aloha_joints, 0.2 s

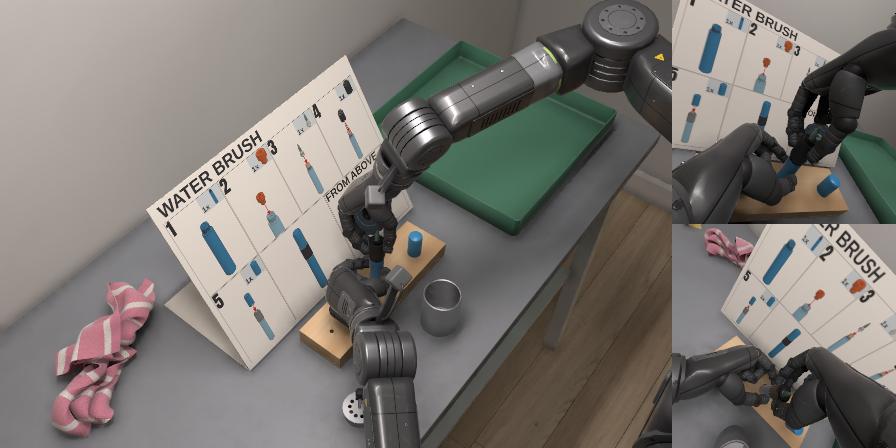R joints 98 30 -99 95 79 -70 61, 503 -73 132, -31 1 -95, 94 15 -31, 19, tips 15 29 124, 24 63 125, 6 64 125, -10 43 56, -22 42 51. L joints 30 19 -46 103 24 -42 82, 501 -67 77, 9 -86 -50, -99 -10 0, 8, tips 16 -30 124, 17 -61 126, 6 -45 63, -10 -42 56, -22 -42 51. Torso joints 282. Camera 132 521 1008, 39 -52 -76, -82 -58 -2
[0.531, 0.335, -0.805, 1.798, 0.412, -0.725, 1.427, 0.08, 0.016, -0.030, 0.124, 0.017, -0.061, 0.126, 0.006, -0.045, 0.063, -0.010, -0.042, 0.056, -0.022, -0.042, 0.051, 1.709, 0.516, -1.731, 1.650, 1.377, -1.226, 1.057, 0.20, 0.015, 0.029, 0.124, 0.024, 0.063, 0.125, 0.006, 0.064, 0.125, -0.010, 0.043, 0.056, -0.022, 0.042, 0.051, 0.282]

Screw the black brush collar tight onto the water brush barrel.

[0.530, 0.336, -0.804, 1.800, 0.410, -0.725, 1.427, 0.00, 0.018, -0.048, 0.118, 0.019, -0.040, 0.117, 0.006, -0.045, 0.063, -0.011, -0.043, 0.056, -0.022, -0.042, 0.051, 1.728, 0.466, -1.753, 1.669, 1.316, -1.393, 1.637, 0.04, 0.017, 0.049, 0.118, 0.022, 0.054, 0.123, 0.005, 0.055, 0.121, -0.010, 0.044, 0.055, -0.021, 0.041, 0.052, 0.282]
